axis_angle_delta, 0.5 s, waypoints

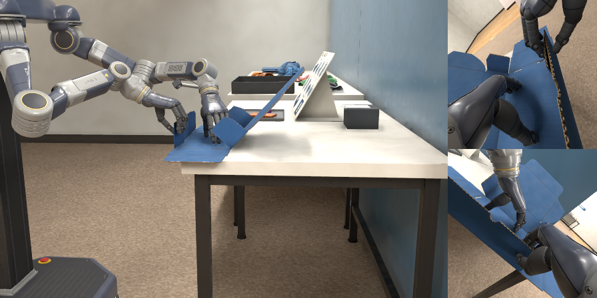R 534 -88 831, 27 4 -96, 95 15 27, 2, tips 16 42 121, 21 62 124, 4 58 123, -13 59 121, -28 60 109. L 627 3 795, 2 -2 -100, -37 93 -3, 96, tips 16 10 122, 21 -106 124, 4 -106 125, -12 -107 122, -28 -103 103. Base. Camera 853 -1531 1090, -12 97 -21, 99 12 -1

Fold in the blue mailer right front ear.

right position: 0.1 0.0 0.0; rotation: -0.04 0.20 0.98 0.1; gripper: 0.8; thumb: 0.0 -0.3 0.1; index: 0.0 0.3 0.0; middle: 0.0 0.4 0.0; ring: 0.0 0.4 0.0; little: 0.0 0.4 0.0
left position: -0.3 0.2 -1.2; rotation: 0.73 0.66 -0.19 1.7; gripper: 8.6; thumb: -0.1 -0.2 0.1; index: 0.0 0.0 0.0; middle: 0.1 0.9 0.3; ring: 0.0 0.0 0.0; little: 0.0 -0.2 0.0
base: 0.0 0.0 0.0
